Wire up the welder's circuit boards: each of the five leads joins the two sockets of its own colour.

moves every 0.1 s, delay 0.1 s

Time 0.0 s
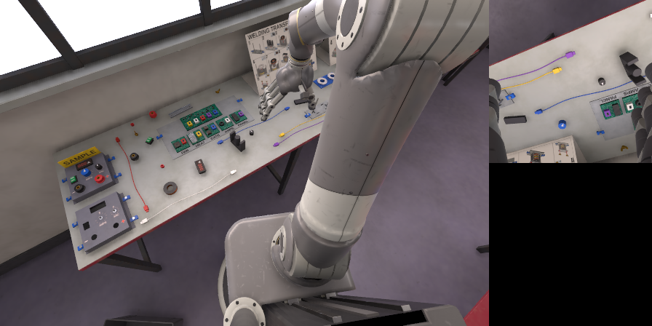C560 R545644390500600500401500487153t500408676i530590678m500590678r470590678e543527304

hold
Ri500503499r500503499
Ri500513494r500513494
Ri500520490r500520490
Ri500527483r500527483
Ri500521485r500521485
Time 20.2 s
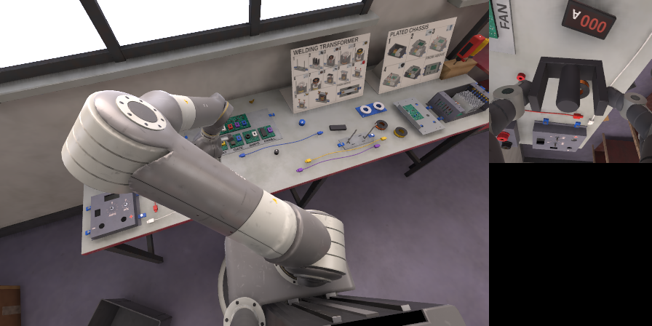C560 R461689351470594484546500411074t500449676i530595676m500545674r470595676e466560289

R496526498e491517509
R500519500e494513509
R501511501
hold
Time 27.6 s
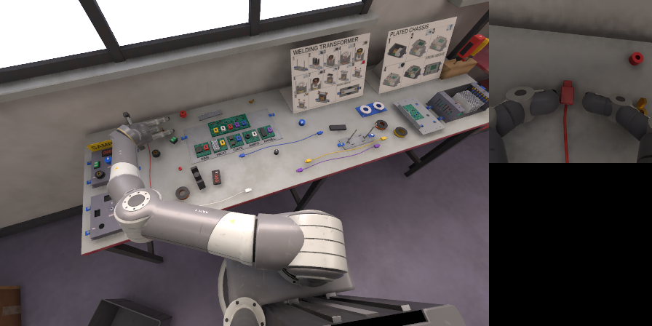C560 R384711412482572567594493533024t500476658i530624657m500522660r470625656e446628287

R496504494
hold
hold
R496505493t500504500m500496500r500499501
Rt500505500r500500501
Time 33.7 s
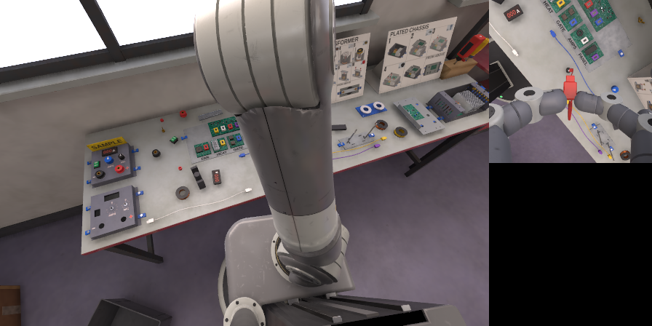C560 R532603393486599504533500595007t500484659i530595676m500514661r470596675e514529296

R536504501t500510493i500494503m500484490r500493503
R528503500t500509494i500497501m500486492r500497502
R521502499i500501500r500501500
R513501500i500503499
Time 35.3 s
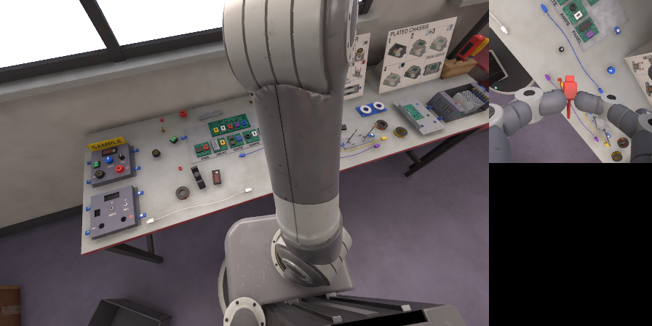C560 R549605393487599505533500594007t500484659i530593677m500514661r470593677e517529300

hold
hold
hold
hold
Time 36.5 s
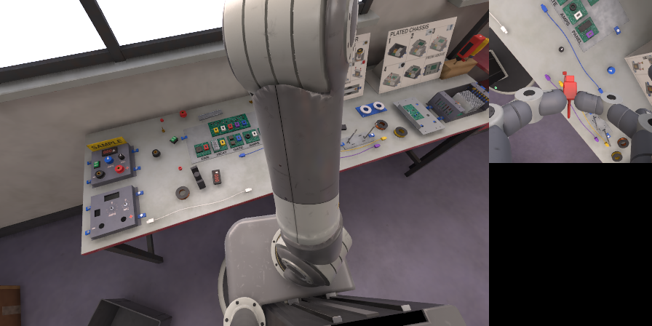C560 R549605393487599505533500594007t500484659i530593677m500514661r470593677e517529300

hold
hold
hold
hold
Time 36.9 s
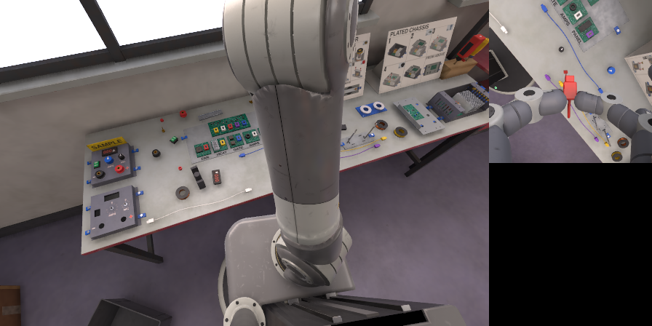C560 R549605393487599505533500594007t500484659i530593677m500514661r470593677e517529300

hold
hold
hold
hold
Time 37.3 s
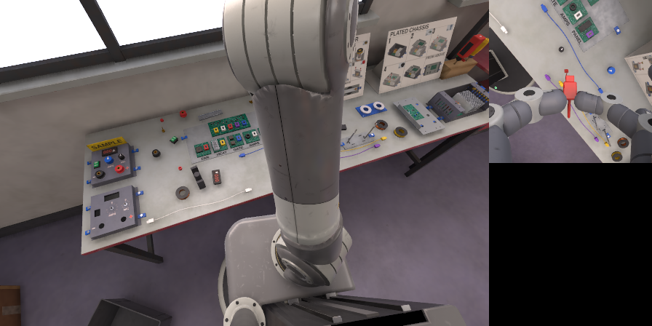C560 R549605393487599505533500594007t500484659i530593677m500514661r470593677e517529300

hold
hold
hold
hold
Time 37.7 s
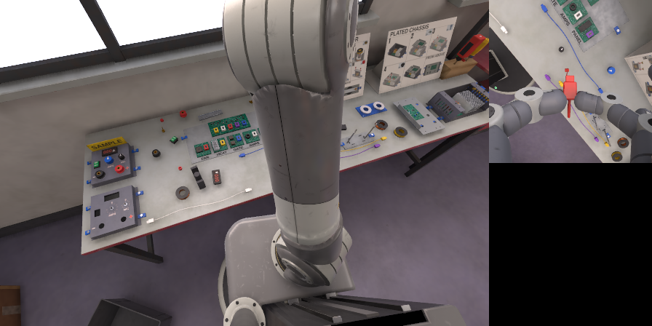C560 R549605393487599505533500594007t500484659i530593677m500514661r470593677e517529300

hold
hold
hold
hold
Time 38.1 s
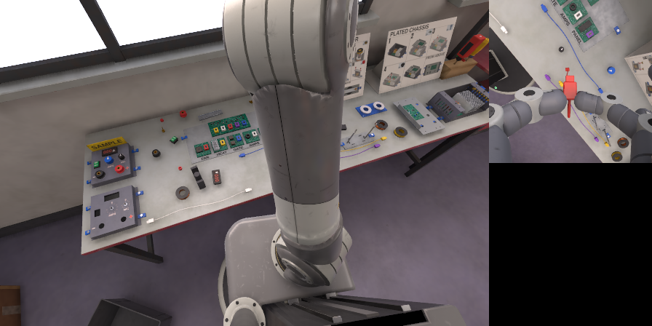C560 R549605393487599505533500594007t500484659i530593677m500514661r470593677e517529300

hold
hold
hold
hold
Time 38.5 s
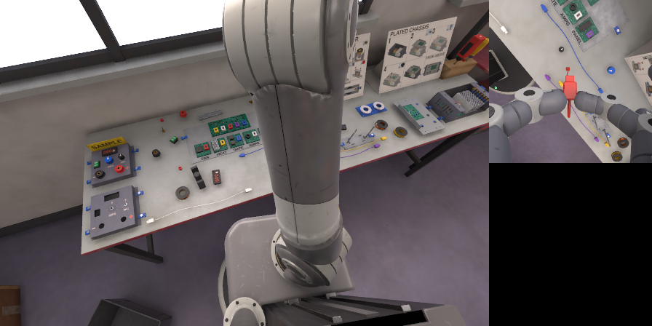C560 R549605393487599505533500594007t500484659i530593677m500514661r470593677e517529300

hold
hold
hold
hold
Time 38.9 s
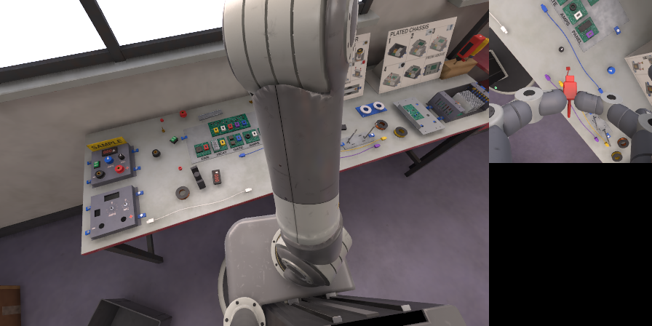C560 R549605393487599505533500594007t500484659i530593677m500514661r470593677e517529300

hold
hold
R510503496
R520506492e502500502
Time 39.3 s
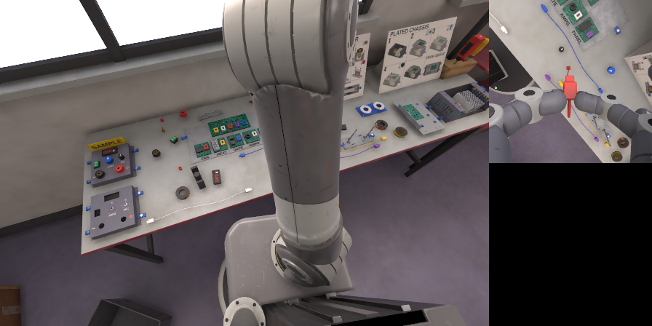C560 R551606392487599504533500594007t500484659i530593677m500514661r470593677e518529300

R529510489
R531516489
R518524495
R500528504
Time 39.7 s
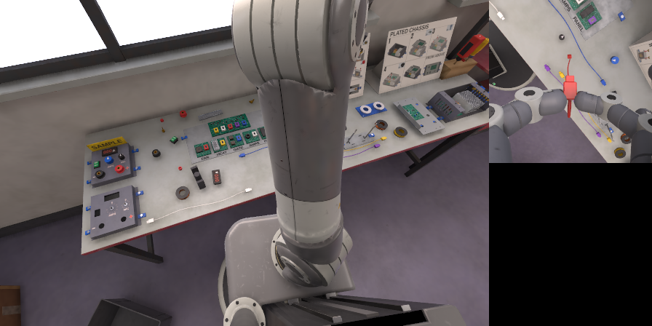C560 R561613389486599505533500594007t500484659i530593677m500514661r470593677e519530303

R478523513t500510494i500501499m500483490r500501499
R464514518t500512492m500481488
R458511518
R458511518t500509495i500499500m500486492r500499501e480510506
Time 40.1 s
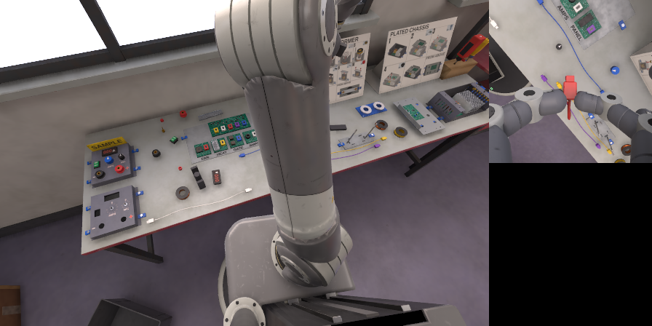C560 R548621395487599504533500594007t500484659i530594677m500514661r470594676e513533307

R459513519500499498500r500499501
R459515518500497495500i500501500
R460518517501494492500t500509494r500501500
R462520515501492488500
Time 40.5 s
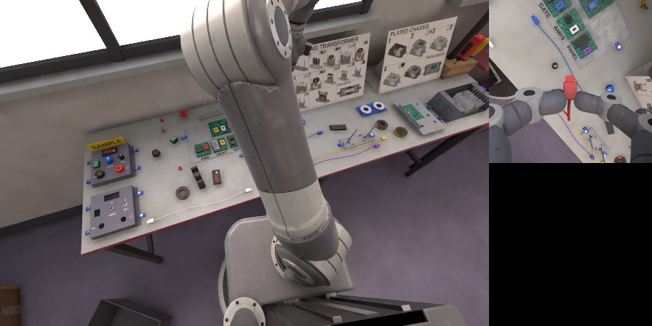C560 R530628403494600504528498596007t500484659i530594676m500514661r470594677e502539310

R464522515501491486500
R466524514501490486500t500510494m500485491
R469524512501490486500t500509495m500486492
R472524511501491486500e464529500
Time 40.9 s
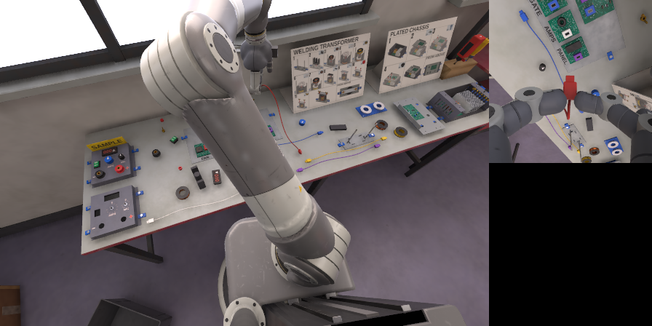C560 R515638410515599505513493599007t500484659i530595676m500514661r470595677e486550311

R473525510501491486500
R474526509501490486500
R477527509501490486500
R477528508501491486500
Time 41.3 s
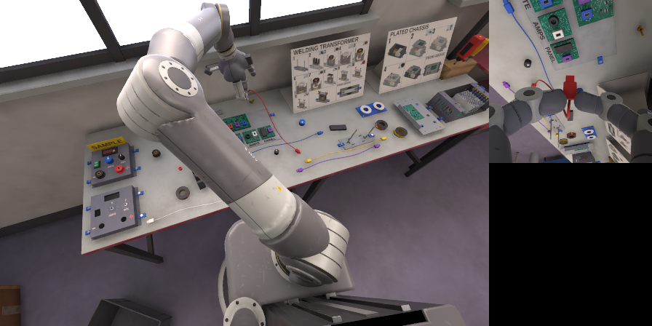C560 R505650414535593510496491600007t500484659i530595676m500514661r470595677e472564311

R477530508501491486500
R478531508501490485500t500511493m500484490
R480533507501490485500t500509494m500486492
R481536506501491486500t500510494m500485491
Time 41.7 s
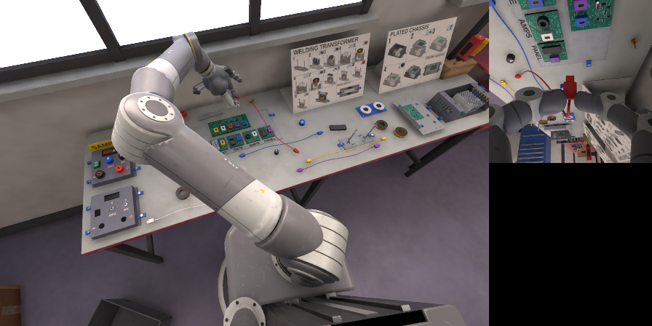C560 R495664418554583517480493598007t500484659i530595676m500514661r470595677e461582310

R483540506500491486500t500509494i500499500m500486491r500499500
R484543505500491487500m500486492
R488544504501493490500t500510494m500485491
R492542503501495494500t500509494m500486491e492541499
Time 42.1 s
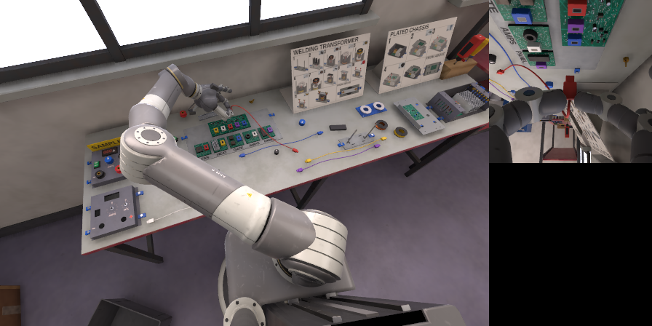C560 R488682420566571525467498594007t500484659i530594677m500514661r470593677e455602310

R496537502m500486492e496532500
R497531501500499500500e500520504
R499523500t500511493i500501500m500484490r500501500
R500516500t500509495m500486492
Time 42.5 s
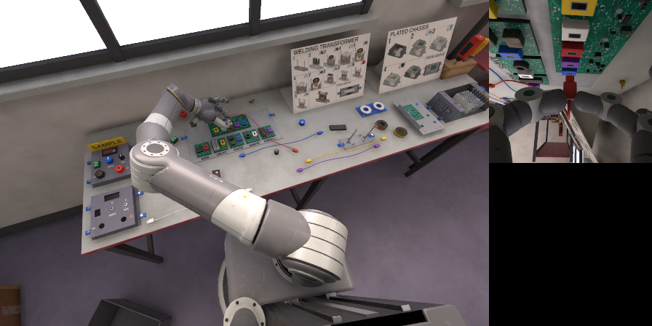C560 R487697421567569526465499594007t500484659i530594676m500514661r470594677e454613312

R500508500
hold
R500500500t500509494
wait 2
R500502500501500497500
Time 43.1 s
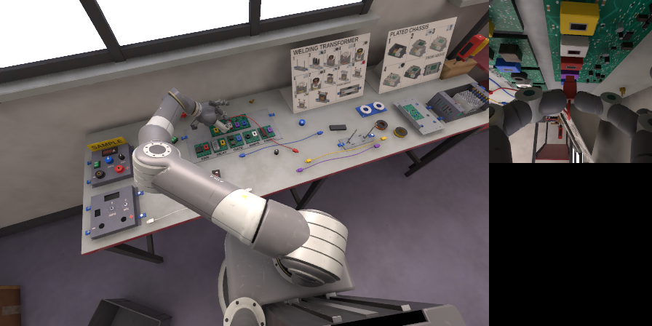C560 R487699421567570526465498594007t500484659i530595676m500514661r470595677e455614312

R500505501502500495500
R500507501502500495500
R500505501501501497500
R500504500
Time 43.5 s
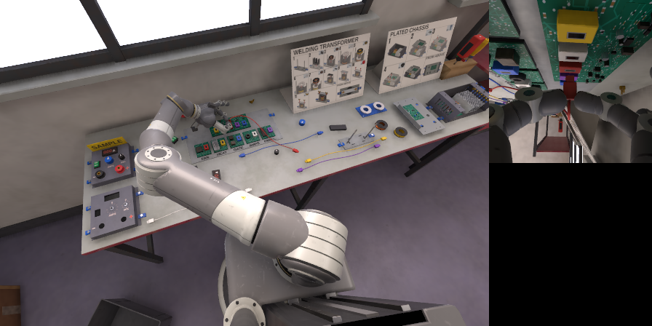C560 R487701421571564528465499594007t500484659i530595677m500514661r470595677e455620312

R500503500500500499500
R501503500
R501503500
hold
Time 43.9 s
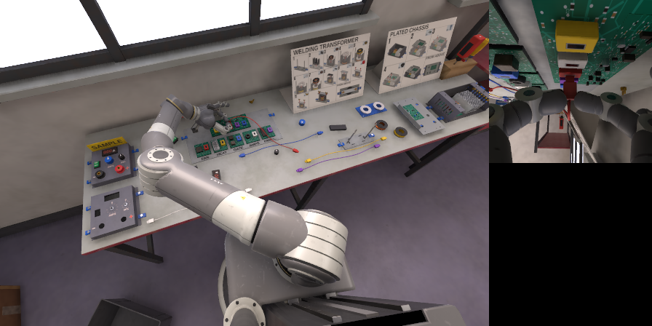C560 R487702421572564527465499594007t500484658i530595677m500514661r470595677e455621312

R501502500t500511493m500483490
Rt500512492m500481488
Rt500514491m500478486
Rt500516489m500475482
R501503500t500518488m500472480
R501504501
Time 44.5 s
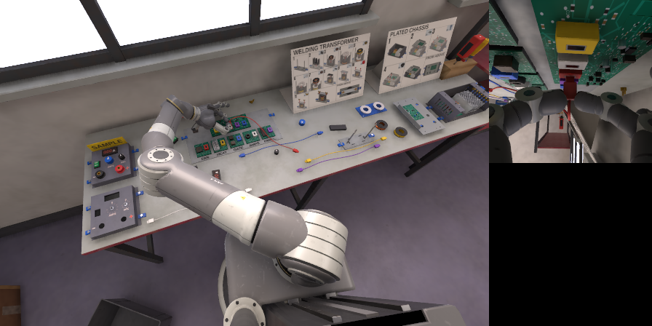C560 R487702421572564528465499594007t500484658i530595677m500514661r470595677e455621313

R501504501
R502505501
hold
R502505500
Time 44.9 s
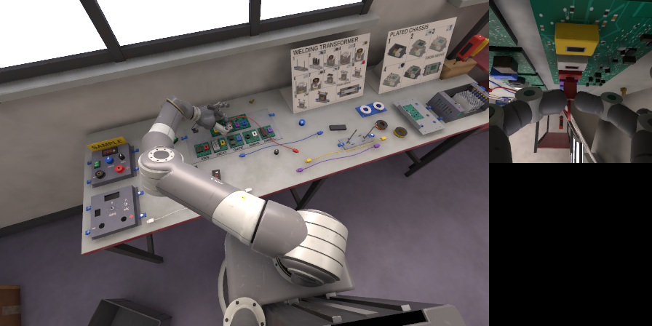C560 R487703422572563528465499594007t500484658i530595677m500514661r470595677e455621313

hold
hold
R502506500t500523484m500465473
R502507500t500524483m500464471
Rt500524482m500464470
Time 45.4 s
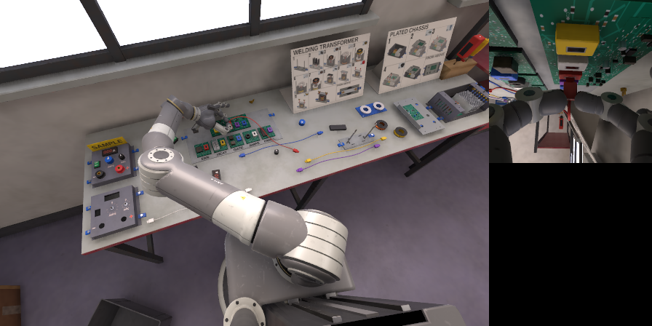C560 R487703422572563528465499594007t500484658i530595677m500514661r470595677e455622313

hold
hold
R502507501
hold
R502508501
